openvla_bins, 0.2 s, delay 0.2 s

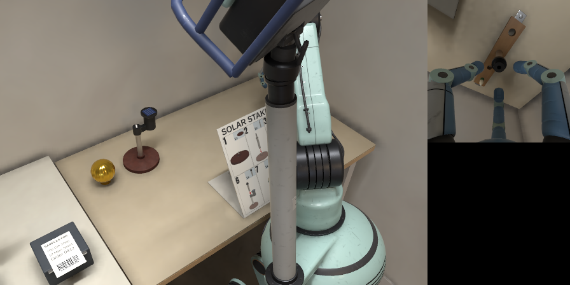R 233 -225 1548, -1 75 66, -62 -53 58, 52, tips 0 -34 146, 29 17 147, -29 17 147. Base. Camera 1020, 2 -74 -67

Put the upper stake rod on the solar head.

128 129 129 128 128 128 94 128 128 128 128 128 128 128 128 128 128 128 128
